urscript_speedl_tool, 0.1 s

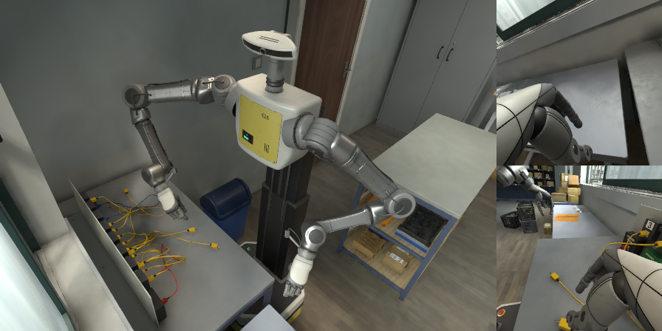R -241 1024 965, 49 86 13, 26 0 -97, 18, tips 15 27 134, 17 75 136, 7 47 80, -11 44 71. L 188 1028 618, -16 99 6, 29 -1 96, 18, tips 15 -27 135, 16 -75 135, 7 -47 80, -11 -43 71. Base. Camera 1146, 3 61 79, 100 -4 0

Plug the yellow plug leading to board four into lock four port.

speedl(in_tool([-0.087, -0.004, 0.148, 0.00, 0.00, 0.00]), a=5) # right
rq_move(212) # right
set_thumb([0.000, 0.000, 0.000]) # right
set_index([0.000, 0.000, 0.000]) # right
set_middle([0.000, 0.000, 0.000]) # right
set_ring([0.000, 0.000, 0.000]) # right
speedl(in_tool([0.000, 0.000, 0.000, 0.00, 0.00, 0.00]), a=5) # left
rq_move(212) # left
set_thumb([0.000, 0.000, 0.000]) # left
set_index([0.000, 0.000, 0.000]) # left
set_middle([0.000, 0.000, 0.000]) # left
set_ring([0.000, 0.000, 0.000]) # left
set_base([0.000, 0.000, 0.00])
